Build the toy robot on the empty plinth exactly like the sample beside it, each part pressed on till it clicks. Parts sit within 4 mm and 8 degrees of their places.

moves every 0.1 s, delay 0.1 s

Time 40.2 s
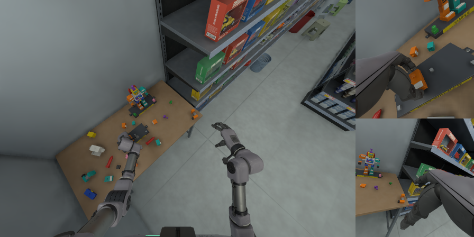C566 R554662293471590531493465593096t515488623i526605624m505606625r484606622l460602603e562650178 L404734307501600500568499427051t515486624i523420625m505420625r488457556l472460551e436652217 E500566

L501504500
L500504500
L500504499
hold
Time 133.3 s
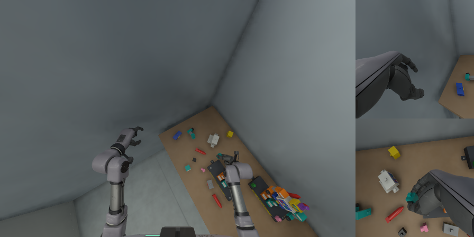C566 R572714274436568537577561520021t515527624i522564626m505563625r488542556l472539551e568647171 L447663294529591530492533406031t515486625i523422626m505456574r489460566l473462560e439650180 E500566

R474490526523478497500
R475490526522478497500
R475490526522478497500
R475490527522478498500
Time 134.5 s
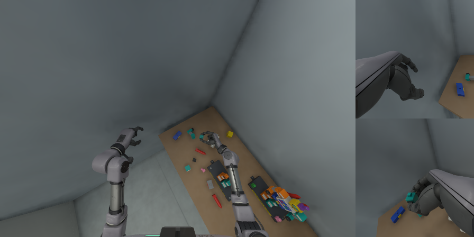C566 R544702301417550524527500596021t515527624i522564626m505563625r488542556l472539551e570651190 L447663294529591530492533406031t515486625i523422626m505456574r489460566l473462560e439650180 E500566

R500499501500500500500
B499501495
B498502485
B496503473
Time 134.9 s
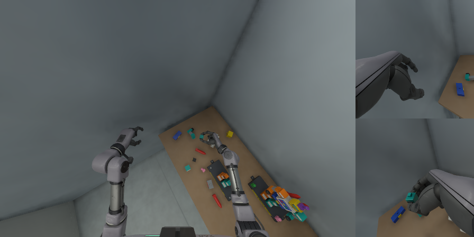C566 R544701302417550524527500596022t515527624i522564626m505564626r488543555l472540551e570651190 L447663294529591530492533406031t515486625i523422626m505456574r489460566l473462560e439650180 E500566

B494505461
B492506451
B490508441
B489509434
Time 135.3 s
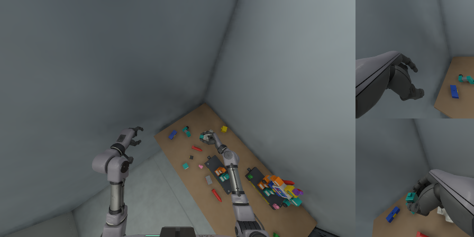C566 R544701301417550523527500596022t515527624i522564626m505564626r488543555l472540551e570651187 L447663294529591529492533406031t515486625i523422626m505456574r489460566l473462560e439650181 E500566

B488510428
B488510421
B487511418
B487511417
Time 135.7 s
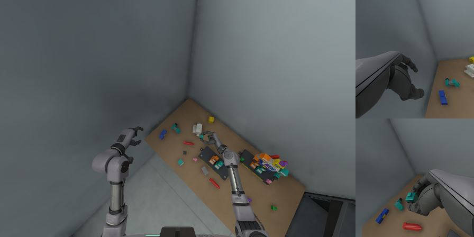C566 R544701301417550523527500596022t515527624i522564626m505564626r488543555l472540551e570651187 L447663294528591529492533406031t515486625i523422626m505456574r489460566l473462560e438650181 E500566

B487511418
B488510420
B489510427
B489509432
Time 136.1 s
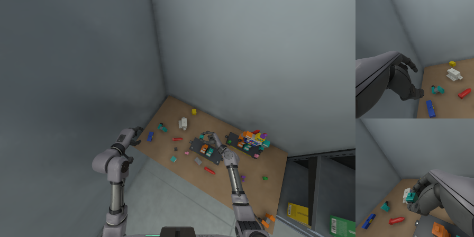C566 R544701301417550523527500596022t515527624i522564626m505564626r488543555l472540551e570651190 L447663294528591529492533406031t515486625i523422626m505456574r489460566l473462560e439650180 E500566

B490508440
B492506449
B494505459
B495504471
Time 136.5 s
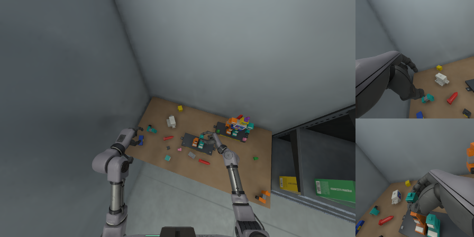C566 R544701301417550523527500596022t515527624i522564626m505564626r488543555l472540551e570651190 L447663294529591529492533406031t515486625i523422626m505456574r489460566l473462560e439650180 E500566

B497503482
hold
hold
hold
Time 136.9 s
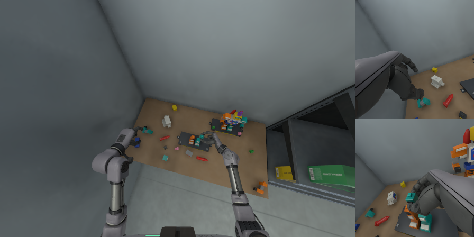C566 R544702301417550524527500596022t515527624i522564626m505564626r488543555l472540551e570651190 L447663294529591530492533406031t515486625i523422626m505456574r489460566l473462560e439650180 E500566

hold
hold
hold
R498517501
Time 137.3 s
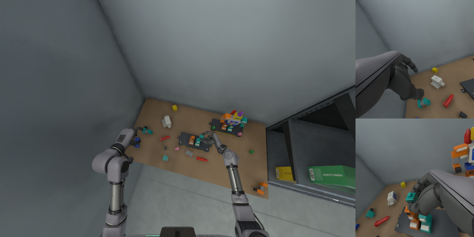C566 R544701301417550524527500596022t515527624i522564626m505564626r488543555l472540551e570651190 L447663294529591530492533406031t515486625i523422626m505456574r489460566l473462560e439650180 E500566

R497534502500499500500
R497535503
R499524502t501512497m500495498
R500516500t501514496m500494497
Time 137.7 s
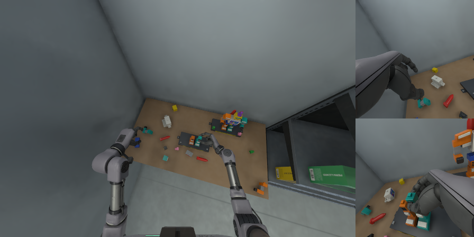C566 R543713302416550523526500596022t515527624i522564626m505564626r488543555l472540551e570652195 L447663294529591530492533406031t515486625i523422626m505456574r489460566l473462560e439650180 E500566

R500511499t501511497m500496498
Ri500495499
hold
hold
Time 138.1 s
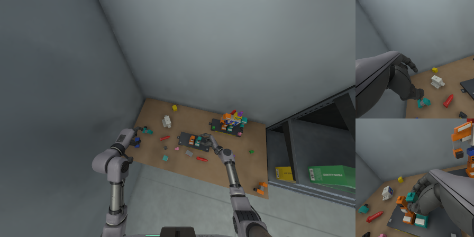C566 R543716302417550523526500596022t515527624i522564626m505564625r488543555l472540551e570652198 L447663294529591530492533406031t515486625i523422626m505456574r489460566l473462560e439650180 E500566

hold
hold
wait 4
R500502500502500500500
R500504500504501501500
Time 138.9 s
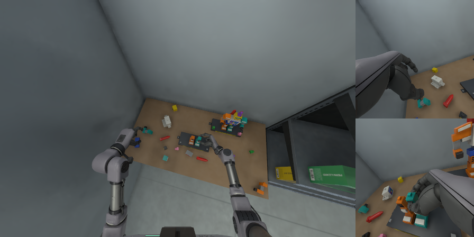C566 R543716302417550523526500596022t515528624i522564626m505564625r488543555l472540551e570652198 L447663294529591530492533406031t515486625i523422626m505456574r489460566l473462560e439650180 E500566

R500504500504501501500
R500504500
R500503500
R500504500
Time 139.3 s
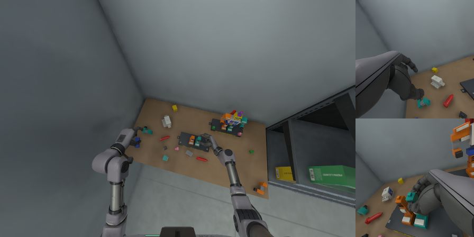C566 R542718302416548526527496596022t515528624i522564626m505564625r488543555l472540551e571652199 L447663294529591530492533406031t515486625i523422626m505456574r489460566l473462560e439650180 E500566

R500504499
R500504500
R500503500
R500502500
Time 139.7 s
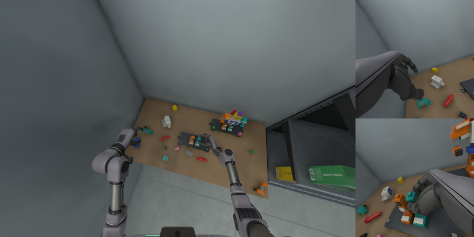C566 R542720302416548526527496596022t515528624i522564626m505564625r488543555l472540551e571652200 L447663294529591530492533406031t515486625i523422626m505456574r489460566l473462560e439650180 E500566

hold
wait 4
Rt501505499i500497499m500497499
Rt501500500i500499500m500499500
Rt500499500i500501500m500501500
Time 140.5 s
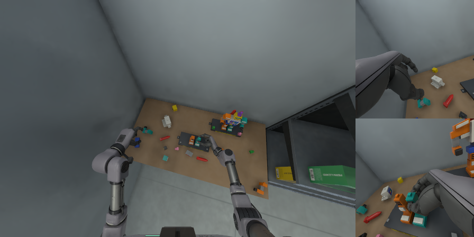C566 R542720302416548526527496596023t515527624i522565626m505564625r488543555l472540551e571652200 L447663294529591530492533406031t515486625i523422626m505456574r489460566l473462560e439650180 E500566

Ri500501500
Rt500499500i500501500m500501500
Ri500502500m500502500
Rt500496500i500504500m500505500
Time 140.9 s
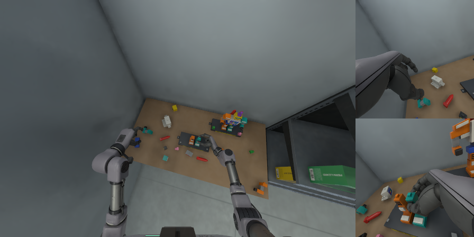C566 R542720302416548526527496596026t515525624i522566626m505566625r488543555l472540551e571652200 L447663294529591530492533406031t515486625i523422626m505456574r489460566l473462560e439650180 E500566

Ri500504500r500499501l500500501
Rt500498500i500504500r500499505l500499504
Rr500497506l500499504
R500494500t500499500i500503499m500503500r500498507l500499505
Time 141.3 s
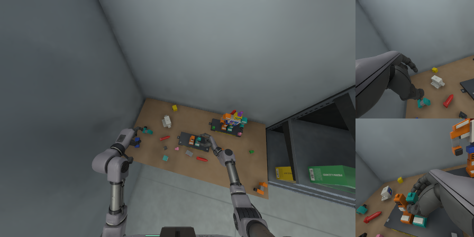C566 R542720302416548526527496596033t515522624i523571626m505570625r488541560l472539554e571652200 L447663294529591530492533406031t515486625i523422626m505456574r489460566l473462560e439650180 E500566

R500481500500499499500t500498500r500499505l500499504
R499475498500496495500r500500504l500499503
R498476496499491489500l500499502
R498483495499488485500
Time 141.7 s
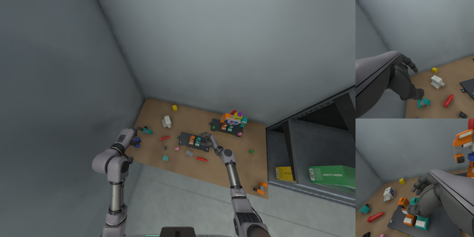C566 R542712301419555520521495598037t515521624i523573625m505573625r489540565l473538559e570652195 L447663294529591529492533406031t515486625i523422626m505456574r489460566l473462560e439650180 E500566

R498490496499489486500
R498496496499491488500
R498498496499492490500
R498498497499491490500
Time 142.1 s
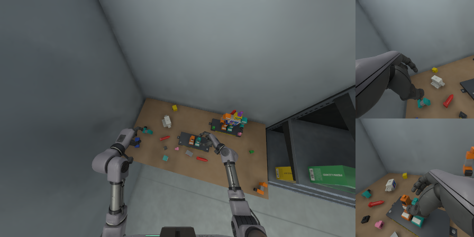C566 R542709299428569508506494600038t515520624i523573625m505573625r489540566l473538559e567652194 L447663294529591530492533406031t515486625i523422626m505456574r489460566l473462560e439650180 E500566

R498497497499491490500
R498498497499491490500
R498498496500492489500
R498498496500491489500
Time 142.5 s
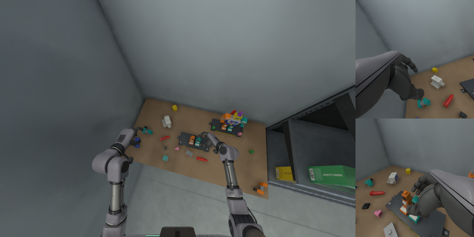C566 R542709297439579499492495600038t515520624i523573625m505573625r489540566l473538559e564653195 L447663294529591530492533406031t515486625i523422626m505456574r489460566l473462560e439650180 E500566

R497497496499491489500
R498498498499493491500
R499499499
hold
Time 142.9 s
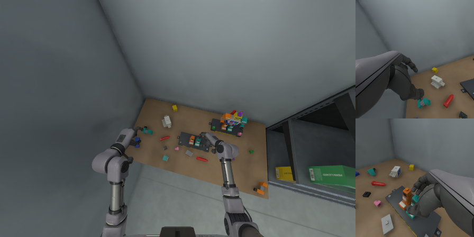C566 R541708296449586493483498598038t515520624i523573625m505573625r489540566l473538559e561653196 L447663294529591530492533406031t515486625i523422626m505456574r489460566l473462560e439650180 E500566

hold
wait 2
R500504500
R500508500
R500510500499500500500
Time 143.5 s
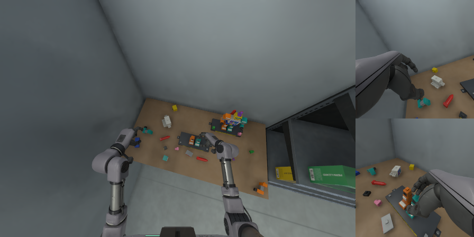C566 R541709296449586493483498598038t515520624i523573625m505573625r489540566l473538559e561653197 L447663294529591530492533406031t515486625i523422626m505456574r489460566l473462560e439650180 E500566

R500509498
R499509497498499500500
R499512494497499500500m500502501
R500515493496500499500
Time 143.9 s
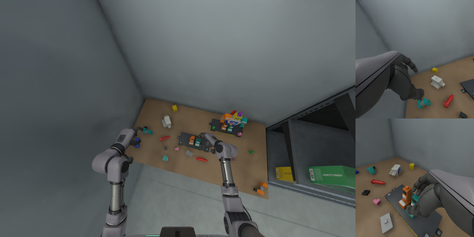C566 R541712296449586492482498598036t515520624i523573625m505570623r489540566l473538559e561653198 L447663294529591530492533406031t515486625i523422626m505456574r489460566l473462560e439650180 E500566

R500517491495500499500m500505503
R499519489494500499500m500506505
R500520488m500508507
R500520486494499500500m500510508
